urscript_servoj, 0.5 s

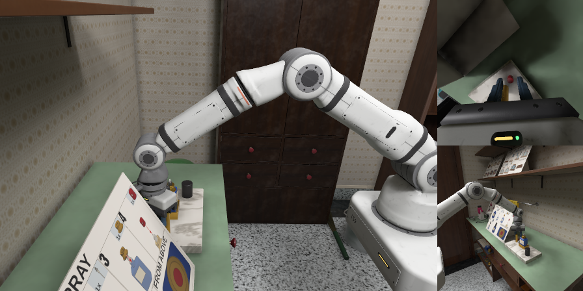R joints -1 53 72 0 54 125, 727 14 56, 1 -1 -100, 83 -56 1, 31. Torso joints 444. Camera 608 629 573, -5 -91 -41, -100 4 4
servoj([-0.0224, 0.9282, 1.2608, -0.0070, 0.9471, 2.1901])
rq_move(184)
set_torso([0.444])

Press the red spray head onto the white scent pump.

servoj([-0.0222, 0.9468, 1.2606, -0.0070, 0.9284, 2.1902])
